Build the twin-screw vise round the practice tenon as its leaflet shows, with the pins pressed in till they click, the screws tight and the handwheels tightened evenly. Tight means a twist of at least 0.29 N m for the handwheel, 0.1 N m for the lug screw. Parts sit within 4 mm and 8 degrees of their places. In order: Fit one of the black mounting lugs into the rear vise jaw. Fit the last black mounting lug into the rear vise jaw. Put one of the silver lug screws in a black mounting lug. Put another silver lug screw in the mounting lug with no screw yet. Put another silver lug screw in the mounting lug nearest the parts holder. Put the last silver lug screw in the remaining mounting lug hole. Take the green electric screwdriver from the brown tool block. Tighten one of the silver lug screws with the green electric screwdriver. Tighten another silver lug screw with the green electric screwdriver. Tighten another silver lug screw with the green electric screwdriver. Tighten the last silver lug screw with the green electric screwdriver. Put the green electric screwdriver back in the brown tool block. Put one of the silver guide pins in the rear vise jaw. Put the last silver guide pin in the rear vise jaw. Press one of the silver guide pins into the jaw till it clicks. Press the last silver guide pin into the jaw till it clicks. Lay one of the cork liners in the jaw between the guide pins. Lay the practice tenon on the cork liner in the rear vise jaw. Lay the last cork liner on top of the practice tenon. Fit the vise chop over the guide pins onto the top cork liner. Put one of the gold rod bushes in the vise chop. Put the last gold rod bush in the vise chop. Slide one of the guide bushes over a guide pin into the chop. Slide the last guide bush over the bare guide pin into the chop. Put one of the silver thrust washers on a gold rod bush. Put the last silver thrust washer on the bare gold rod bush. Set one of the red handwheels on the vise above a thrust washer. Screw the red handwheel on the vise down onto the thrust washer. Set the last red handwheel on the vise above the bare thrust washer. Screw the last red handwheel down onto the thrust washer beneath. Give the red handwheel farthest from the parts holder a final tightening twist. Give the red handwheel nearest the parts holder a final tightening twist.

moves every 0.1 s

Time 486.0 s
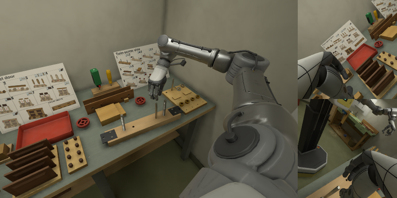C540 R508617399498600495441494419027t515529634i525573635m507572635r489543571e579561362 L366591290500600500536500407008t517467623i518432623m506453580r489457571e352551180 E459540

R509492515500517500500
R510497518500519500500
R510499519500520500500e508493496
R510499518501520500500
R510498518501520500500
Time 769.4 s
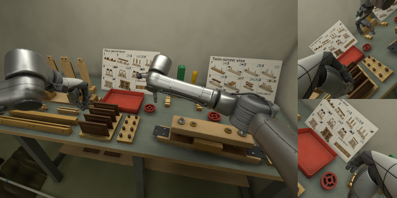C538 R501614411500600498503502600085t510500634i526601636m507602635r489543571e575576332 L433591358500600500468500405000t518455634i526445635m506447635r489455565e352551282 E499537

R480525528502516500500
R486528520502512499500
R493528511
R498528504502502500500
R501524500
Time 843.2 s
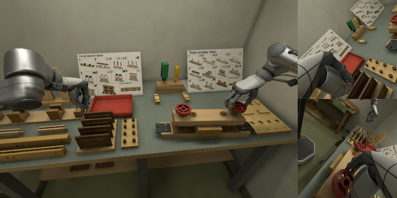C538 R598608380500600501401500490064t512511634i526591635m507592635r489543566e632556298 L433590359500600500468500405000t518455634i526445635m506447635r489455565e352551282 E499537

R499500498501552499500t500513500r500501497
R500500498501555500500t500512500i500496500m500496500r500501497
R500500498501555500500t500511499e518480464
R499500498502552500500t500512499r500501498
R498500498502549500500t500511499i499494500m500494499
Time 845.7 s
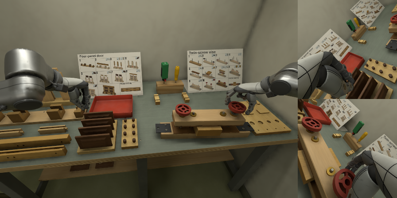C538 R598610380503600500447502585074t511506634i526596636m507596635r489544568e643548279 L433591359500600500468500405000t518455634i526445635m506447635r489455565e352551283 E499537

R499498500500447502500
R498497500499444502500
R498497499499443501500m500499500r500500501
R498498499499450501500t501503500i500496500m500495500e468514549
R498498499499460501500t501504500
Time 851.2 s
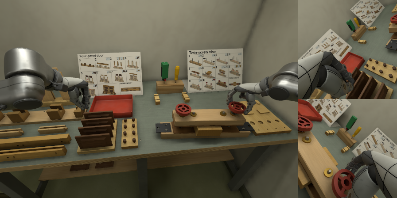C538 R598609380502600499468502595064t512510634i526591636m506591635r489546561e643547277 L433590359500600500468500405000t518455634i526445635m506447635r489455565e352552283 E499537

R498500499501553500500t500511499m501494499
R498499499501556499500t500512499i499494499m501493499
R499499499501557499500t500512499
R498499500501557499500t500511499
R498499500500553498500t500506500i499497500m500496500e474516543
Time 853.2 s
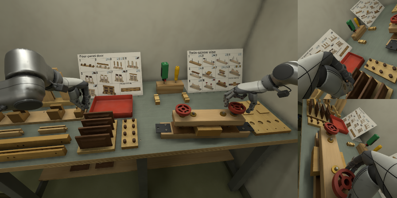C538 R598610380502600501416501554073t511506634i526596636m507596636r489543571e640550284 L433591359500600500468500405000t518455634i526445635m506447635r489455565e352552283 E499537

R498498499499444501500i500502500m500499500e472520548
R498498499499449501500t501503500i500498500m500496500
R498498499499458500500t501504500m500495500
R499499498498482500500m500495500
R499498498499511499500t501503500i500498500
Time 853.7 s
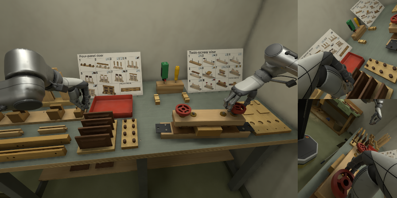C538 R598610380499600502401500484068t512508634i526594636m507592636r489543571e629557301 L433591359500600500468500405000t518455634i526445635m506447635r489455565e352552282 E499537

R500499497499535499500t500499500i500497500e520491473
R501499497500549500500
R500499498500554500500t500501500i500502500
R500499499501554500500t500506500i499500499m500497499
R500499499502552500500t500510500i499498500m500494499r500500497
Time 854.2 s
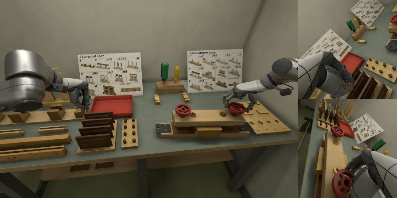C538 R598611380502600499414502550068t512508634i526593636m507592636r489543571e640550284 L433591359500600500468500405000t518455634i526445635m506447635r489455565e352552283 E499537

R499499498502549501500t501512500i500496500m500493499
R498499498502546501500t500511499i500496500r500500497
R497499498502548500500t500512499i500495500m500492499r500500497e502510496
R497499499502551500500t500511499r500500497
R497499499502554500500t500511500r500500497
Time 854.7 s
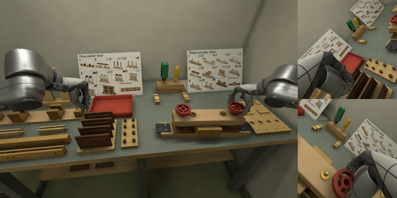C538 R598610380502600499491501600065t512510634i526592636m507591635r489543566e643549278 L433590359500600500468500405000t518455634i526445635m506447635r489455565e352552283 E499537

R498499499501556500500t500511500r500501497
R498499500501557499500t500511500r500501497
R498499500500557499500t500510500i499496500m500493499e475518545
R498499500500550499500t500504500i500499500m500497500r500499500
R498499500500540498500t500501500i500501500m500501500r500499502
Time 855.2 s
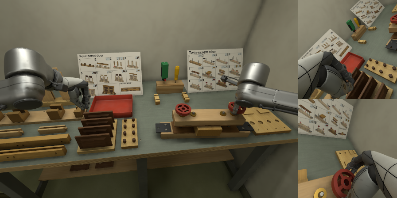C538 R598610380500600499576501565065t512509634i525592636m507590635r489544563e635558293 L433590359500600500468500405000t518455634i526445635m506447635r489455565e352551283 E499537

R498499499500515498500t500500499
R499499499500487499500t500499500i500501500m500501500e504494495
R500499499500463499500i500501500m500501500
R501498498500450500500t500498500i500503500m500502500
R500498498500444500500t500498500m500503500
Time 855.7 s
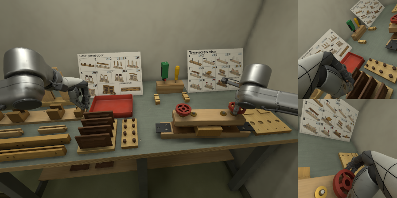C538 R598610380502600498556500583070t512508634i526594636m507594636r489543565e638555288 L433590359500600500468500405000t518455634i526445635m506447635r489455565e352551283 E499537

R500498498500443501500i500501500r500500501
R500499499500445501500r500500503e511480475
R501498499501446501500t500499500i500501500r500500505
R502498500501449502500r500500505
R502499500500452502500
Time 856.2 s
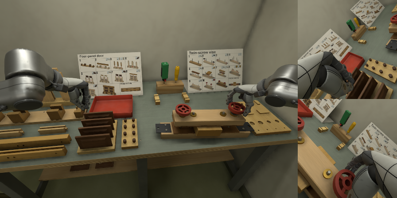C538 R598611380503600499465502593074t511506634i526596636m507596636r489543569e643547277 L433591359500600500468500405000t518455634i526445635m506447635r489455565e352552283 E499537

R501498500500454501500r500500502
R499498500500452501500
R498497500500449502500
R498497499499446502500
R498498499499445501500t500501500m500499500
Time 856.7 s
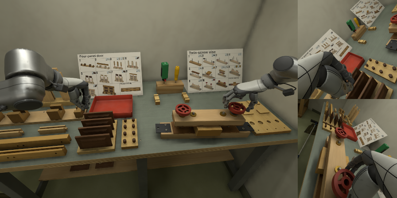C538 R598610380501600502406501534074t511506634i526596636m507596636r489543571e638552289 L433591359500600500468500405000t518455634i526445635m506447635r489455565e352552283 E499537

R498499499499450500500t501505500i500496500m500495500
R498498499499460500500e470508541
R498498498498476500500t501505500m500496500
Rt500501500i500501500m500499500
Rt500505500i500499500m500498499r500500499
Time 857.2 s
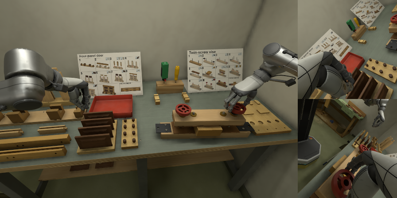C538 R598610380499600501403500477067t512509634i526593636m506591636r489543571e628556303 L433591359500600500468500405000t518455634i526445635m506447635r489455565e352551282 E499537

Rt500510500i500497500m500496499r500500497
Rt501513500i500495500m500495499
Rt500512500r500500497
R499499498500506500500t501513499i499496499m500494499r500500497
R499499498501518500500t500513499i499496500r500500497
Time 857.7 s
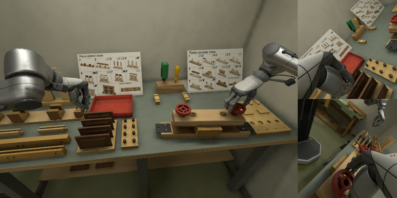C538 R598610380500600500402500480064t512510634i526591636m506590635r489543567e628556302 L433591359500600500468500405000t518455634i526445635m506447635r489455565e352552282 E499537

R499500498501533500500t500513499r500500497
R500499498501546500500t500512499r500501497
R500499498501554501500t500512499r500501497e527483457
R500500498501555501500t500512500r500501497
R500500498501553500500t500511500r500501498
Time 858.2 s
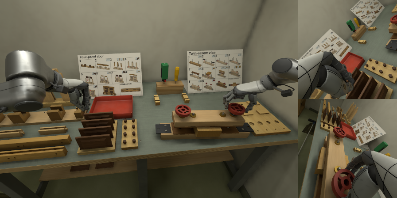C538 R598612380502600500416501554064t512511634i525591636m506591635r489544562e640551285 L433592359500600500468500405000t518455634i526445635m506447635r489455565e352552283 E499537

R499500498501549500500t500510500i500497500
R498500498502547501500t500511499i500495500r500501499
R498500498502547501500t500512499r500502499
R498499498502548500500t500512499
R498499499501551500500t500511499m500493500
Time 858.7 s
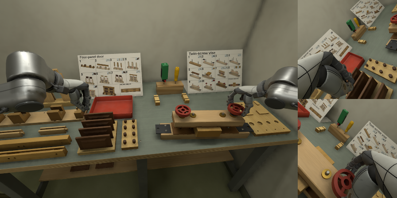C538 R598612380501600499476501597064t512511634i526591636m506591635r489546560e643549277 L433592359500600500468500405000t518455634i526445635m506447635r489455565e352553283 E499537

R498499499501554500500t500511499
R498500499501556500500t500511499
R498499499501558499500t500510499m500494499
R498499500500554499500t500506500i500498500m500496500e474520544
R498499500500545499500t500501500i500499500m500499500
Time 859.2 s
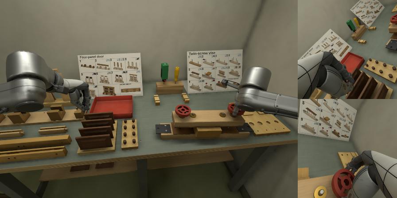C538 R598612380500600500572500569064t512511634i526591636m506591635r489547560e636559292 L433592359500600500468500405000t518455634i526445635m506447635r489455565e352552283 E499537

R498499499499526499500t500499500i500501500m500501500
R499499499499498499500
R500499499499472499500t500499500i500501500m500501500
R501499498500455499500t500499500i500501500e521485467
R500499498500446500500t499496500i500504500m500503500
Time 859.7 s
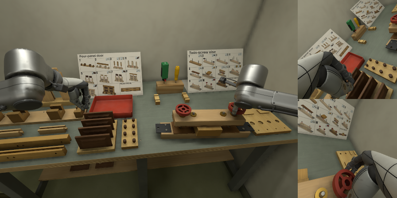C538 R598611380502600499563500578068t512509634i526593636m506593636r489547560e637556290 L433590359500600500468500405000t518455634i526445635m506447635r489455565e352551283 E499537

R500498498500443501500m500503500
R500498499501444501500i500502500
R501498499501447501500i500499500r500499501
R501498499501449501500i500499500r500498505e503483491
R502497500501452502500r500497507
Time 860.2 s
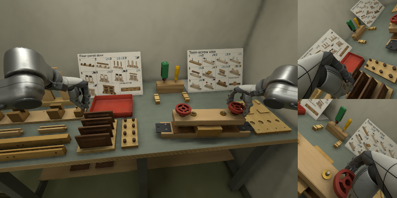C538 R598611380503600499473501596074t511505634i526596636m506596636r489546562e643547277 L433590359500600500468500405000t518455634i526445635m506447635r489455565e352551283 E499537

R502497500500454501500r500497507
R500498500500453501500r500499506
R499498500500450501500
R498498499500447501500
R498498499499445501500t500501500r500500501
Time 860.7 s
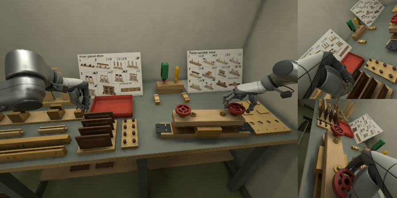C538 R598612380502600502409501542074t511505634i526596636m506596636r489544570e639551286 L433591359500600500468500405000t518455634i526445635m506447635r489455565e352552283 E499537

R498497499498448501500t500503500i500498500m501497500
R498498499498455500500t501505500i500497500m501495500e469511544
R498498498499474500500i500497500m500495500
R498498498499502500500t501504500i500496500m500496500
R500498498499528500500t500503500i499500500m500499500
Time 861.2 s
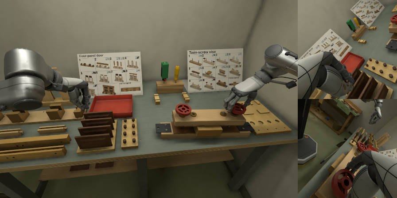C538 R598611380500600502401500488067t512508634i526592636m507591636r489544571e631555299 L433591358500600500468500405000t518455634i526445635m506447635r489455565e352551282 E499537

R501498497499546500500t500508500i499499500m500498499r500500498
R500499497500553500500t500512500i499497500m500496499r500500497
R500499498501555500500t500511500r500500497e521477461
R499499498501553500500t500511499i500493499m500493499r500500497
R498499498501550501500t500511499r500500497
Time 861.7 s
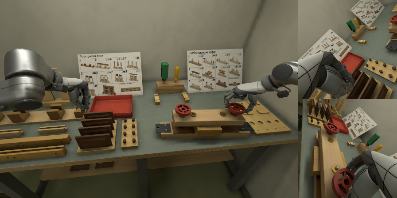C538 R598611380502600500427502568064t512511634i526592636m507592635r489544568e641547282 L433591359500600500468500405000t518455634i526445635m506447635r489455565e352552283 E499537

R498499499502547501500t500510499i500493500r500500497
R497499498502547501500t500511499i500494500r500500497e504510492
R498498498502549500500t500511499i500495500r500501497
R498499499502553500500t500510500i499495500r500501497
R498498499501556500500t500509500
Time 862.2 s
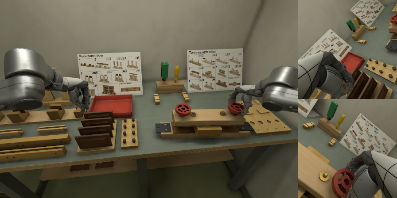C538 R598611380501600499504501600064t512511634i526592635m507591635r489544563e643549278 L433590359500600500468500405000t518455634i526445635m506447635r489455565e352551283 E499537

R498498500501557500500t500508500i499496500m500494500r500501498
R498498500501558499500t500509500i500495500
R498498499500553499500t500505500i500498500m500497500e475516542
R498498499500544499500t500501500i500501500m500501500r500499501
Rt500500499
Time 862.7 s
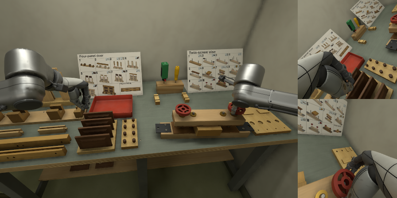C538 R598611380500600499578501562065t512510634i526592636m507591636r489545561e634558295 L433591359500600500468500405000t518455634i526445635m506447635r489455565e352552283 E499537

R499498499500495498500t500499500i500501500m500501500
R500498499500470499500i500501500m500501500
R501499498500454500500t500499500i500502500e522484469
R500499498500446500500t500497500i500503500m500503499
R500499499500443500500
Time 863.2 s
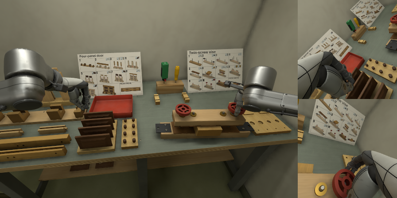C538 R598611380502600499545500589070t512508634i526595636m507594636r489544562e640553286 L433591359500600500468500405000t518455634i526445635m506447635r489455565e352552283 E499537

R500499499500444501500r500500502
R501498499501447501500r500499505
R501498499501449501500r500499506
R502498499501452501500r500499506
R501498500500454501500r500500504
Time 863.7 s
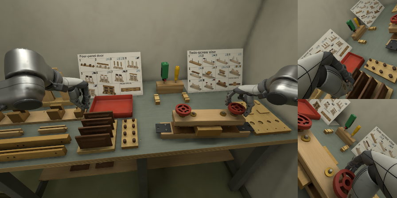C538 R598611380503600500455501590074t511506634i526596636m507596635r489543568e643546278 L433591359500600500468500405000t518455634i526445635m506447635r489455565e352552283 E499537

R500498500500453501500r500500503
R499497500499450501500
R498498499499447501500e481519538
R498498499499445501500
R498498499499448501500t501504500i500497500m500496501
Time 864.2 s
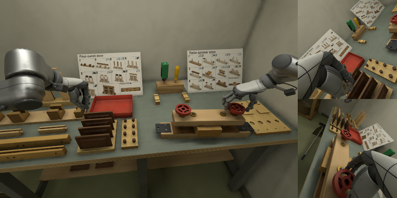C538 R598611380501600502403501522074t511506634i526596636m507596635r489543571e636553291 L433591359500600500468500405000t518455634i526445635m506447635r489455565e352552283 E499537

R498498499498456501500t501505500i500495500m500495501
R498498498498469500500t501505500m500495500
R498499498499485499500t500502500i500499500m500499500
Rt500506500i499499500m500498499r500500499
Rt500511500i499496500m500496500r500500497
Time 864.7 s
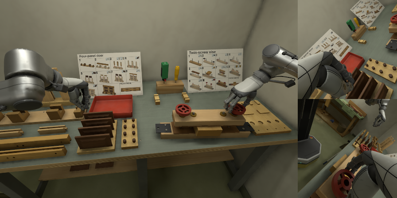C538 R598611380500600502403500477066t512509634i526592636m507592635r489543571e628557302 L433591359500600500468500405000t518455634i526445635m506447635r489455565e352552282 E499537

Rt501512500
R499499499499507500500t501513500i500495500m500494500r500500497e501496499
R499499498499520501500t501513499i500495500m500494499r500500497
R500499498499535500500t501513499r500500497
R500499498500547500500t501513499r500500497
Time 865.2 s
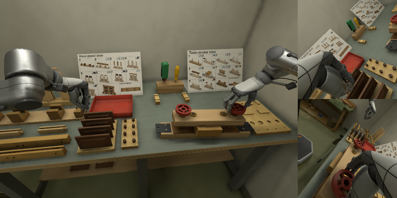C538 R598611380501600500400501503064t512510634i526590636m507590635r490543566e633554297 L433591359500600500468500405000t518455634i526445635m506447635r489455565e352552282 E499537

R500499498501553500500t500513499r500501497
R500499498501555500500t500512500m500496500r500501497e521478460
R500499498501552500500t500510500i499496500r500501497
R499499498501548500500t500509500r500501498
R498500498502545500500t500510499i499495500m500494499
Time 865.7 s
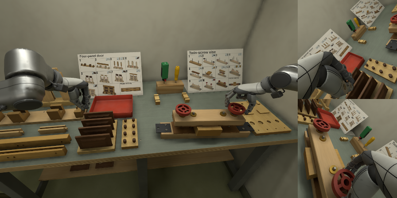C538 R598611380502600499440502580064t512511634i526592636m507591636r489545561e642545280 L433591359500600500468500405000t518455634i526445635m506447635r489455565e352552283 E499537

R498500498502546500500t500512499i499494500r499502499e504508492
R498499498501549500500t500512499
R498499499501553500500t500511499
R498499499501556499500t500511499
R498499499501557499500t500510499
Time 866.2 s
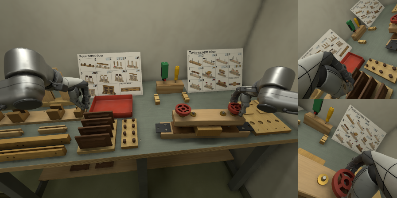C538 R598611380500600498524501597064t512511634i526592636m507591635r489546560e642551281 L433590359500600500468500405000t518455634i526445635m506447635r489455565e352551283 E499537

R498499499500557499500t500510499
R499499499500552499500t500505500i500497500m500497500
R498499499500544498500t500501500i500501500m500501500
Rt500499500
R499498499499495499500i500501500m500501500
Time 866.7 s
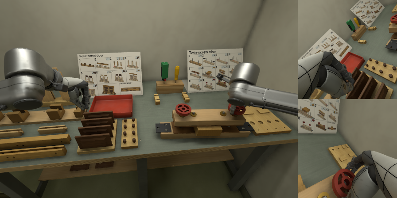C538 R598611380500600499585500552066t512510634i526593636m507593635r489546560e633559297 L433591359500600500468500405000t518455634i526445635m506447635r489455565e352551283 E499537

R500498499499470500500t500499500i500501500
R501499498500454500500t500499500i500501500m500501500e521484469
R500499498501446500500t499496500i500503500m500503500
R501498498501443501500
R501499499500444501500i500501500m500502500r500499503
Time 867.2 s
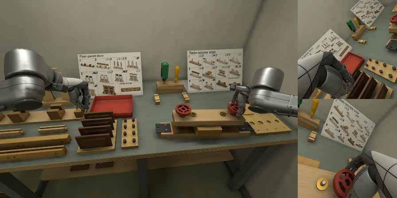C538 R597612380502600498526501596073t511507634i526596636m506596635r489546560e641552282 L433591359500600500468500405000t518455634i526445635m506447635r489455565e352552283 E499537

R501498500501446501500r500498505
R501498499501448502500r500499506
R501498499501452502500r501499506
R501498500500454502500r501499505
R500498500500453501500r500499504
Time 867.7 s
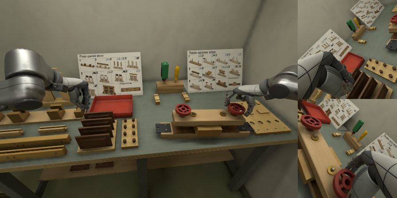C538 R598612380502600500442502581074t511506634i526596636m506597635r489544569e643547279 L433591359500600500468500405000t518455634i526445635m506447635r489455565e352552283 E499537

R499497500500450501500
R498497499500447501500
R498498499499445502500i500501500r500500501
R498498499499449501500t501503500i500497500m500496500e469516549
R498498499499457501500t501504500i500496500m500495500
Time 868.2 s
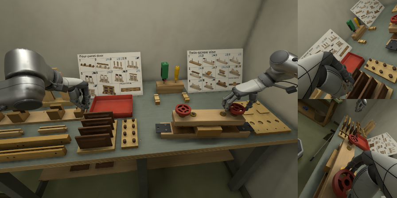C538 R598612380500600502400500505073t511506634i526596636m506596635r489544571e633555296 L433591359500600500468500405000t518455634i526445635m506447635r489455565e352552283 E499537

R498498498499479500500t501504500m500495500
R499499498499508500500t500501500i500501500m500499500
R500499498499533499500t500505500i500499500m500498500r500500499
R501499497499548499500t500510500i500497500m500497499r500500497
R500499497500553500500t501512500i499495500m500495499e524480460
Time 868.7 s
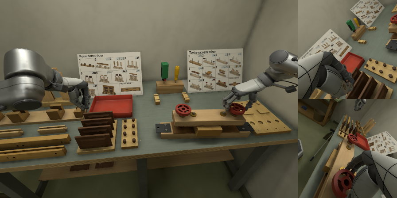C538 R598612380501600500401501514067t512509634i526593636m506592636r489544571e636554291 L433591358500600500468500405000t518455634i526445635m506447635r489455565e352551282 E499537

R499499498501554500500t500511500r500500497
R499499498501552500500t500512499i499494499m500493499r500500497
R499499498501549501500t500511499r500500497
R498499498501546501500t500511499i500494500r500500497
R497499499502546500500t500511499r500501497e504510493
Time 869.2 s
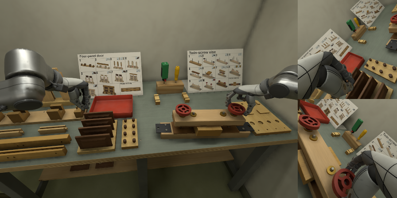C538 R598612380501600499450502587065t512511634i525592635m506591635r489544566e643545278 L433591359500600500468500405000t518455634i526445635m506447635r489455565e352552283 E499537

R498499499502548500500t500511499r500501497
R498498499501546500500t500511499r500501497
R498498499501541499500t500511500r500501497
R498498499501528499500t500511500
R498498499501514499500t500511500r500501499
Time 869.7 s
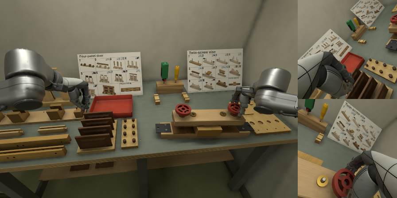C538 R598612380501600499523501597065t512510634i526592636m506591635r489545561e642552281 L433591359500600500468500405000t518455634i526445635m506447635r489455565e352552283 E499537

R499498499t500511500
Rt500511499
Rt500511499
R499498500501502500500t500511499
R499498501501505500500t500511499
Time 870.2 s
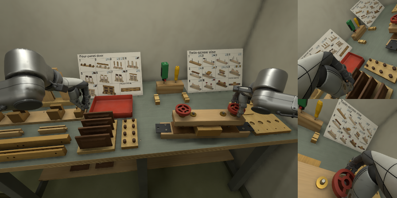C538 R598612380501600499530500595065t512510634i526592636m506591635r489546561e641553282 L433591359500600500468500405000t518455634i526445635m506447635r489455565e352552283 E499537

R498498501501509500500t500512500
R498498500501512500500t500512500m501495500
R498498500501512500500t500513500
R499498500500511500500t500513499
R499498500500507499500t500513499m500495499
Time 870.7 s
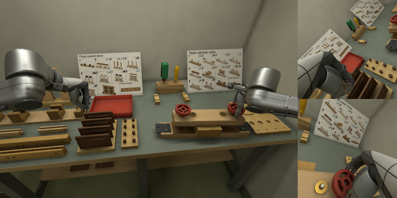C538 R598612380500600499547500588065t512509634i526591636m507591636r489546561e640555286 L433591359500600500468500405000t518455634i526445635m506447635r489455565e352552283 E499537

Rt500513499
Rt500513499
Rt500513499
Rt500513499
Rt500521498i499492499m500491498
Rt501527496i499489499m500488497
Rt501528496i499489499
Rt501529496i499487499m500487498
Rt501529496
Rt501529496
R498497500501501500500t501529496
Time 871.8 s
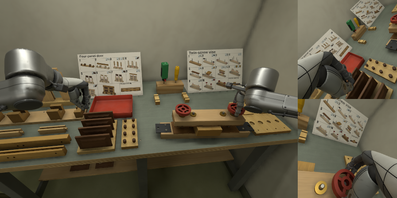C538 R598612380501600499549500587063t512510634i526590635m506590635r489546561e639555286 L433591359500600500468500405000t518455634i526445635m506447635r489455565e352552283 E499537

R498497500501503500500t501529495
R498497501501507500500t501529495
R498497501501509500500t501529496
R498497501500510500500t501529496
R498497501500510500500t501529496
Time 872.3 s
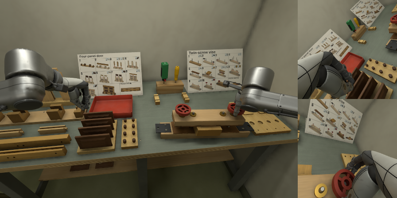C538 R598612380501600499560500580063t512510634i526590635m506590636r489546561e638557289 L433591359500600500468500405000t518455634i526445635m506447635r489455565e352552283 E499537

R498497500501510500500t501529496
R498497500501510500500t501529496
R498497501500510500500t501529496
R498497501500510500500t501529496
R498497500501510500500t501529496
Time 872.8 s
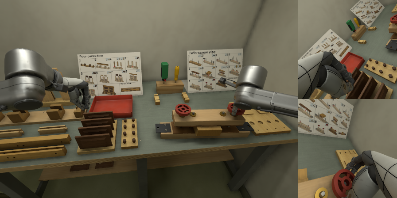C538 R598612380500600499572500569063t512510634i526590635m506590636r489546561e636558292 L433591359500600500468500405000t518455634i526445635m506447635r489455565e352552283 E499537

R498497500501510500500t501529496
R498497501500511499500t501529496
R498497501500511499500t501529496
R498497501500510500500t501529496
R498497501500510500500t501529496m501487497
